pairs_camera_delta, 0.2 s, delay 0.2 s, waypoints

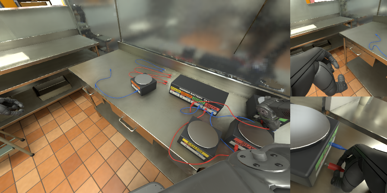R 671 156 606, 11 38 92, 80 51 -31, 3, tips 14 27 90, 16 48 92, 5 38 54, -9 36 48, -18 35 44. L -513 54 442, 41 34 85, 64 56 -53, 8, tips 15 -25 90, 15 -54 91, 5 -36 62, -8 -34 55, -18 -33 50. Base. Head -20 45. Camera 560, 0 -71 -71

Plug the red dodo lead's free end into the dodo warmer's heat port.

R: position x=+3 y=-4 z=+3 rotation rx=+0.1 ry=+0.1 rz=-0.1 grip=-3 thumb thumb_x=+1 thumb_y=+7 thumb_z=-2 index index_x=+0 index_y=-6 index_z=-3 middle middle_x=+0 middle_y=+0 middle_z=+0 ring ring_x=+0 ring_y=+0 ring_z=-1 little little_x=+1 little_y=+0 little_z=-1 | L: position x=+0 y=+0 z=+0 rotation rx=-0.1 ry=-0.2 rz=-0.2 grip=+1 thumb thumb_x=+0 thumb_y=+0 thumb_z=+0 index index_x=+0 index_y=+0 index_z=+0 middle middle_x=-1 middle_y=+0 middle_z=+0 little little_x=+0 little_y=+0 little_z=+0 | base forward=+0 left=+0 turn_left=+0.1 | head pan=+0.2 tilt=+0.0
